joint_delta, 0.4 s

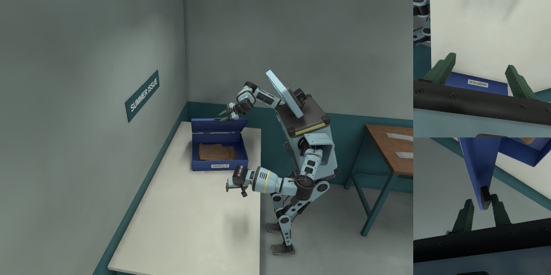R joints 135 27 -91 109 -121 102 -131, 562 -133 388, 75 -28 -60, -17 79 -59, 32. L joints 111 67 -86 90 -68 82 115, 506 369 192, 0 -41 -91, 100 5 -2, 90. Torso joints 438. Base. Camera 706 1491 1292, -2 -83 -55, -100 2 1

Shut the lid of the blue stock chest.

R505465462493497496510503 L500500500501500500501500 B500500500
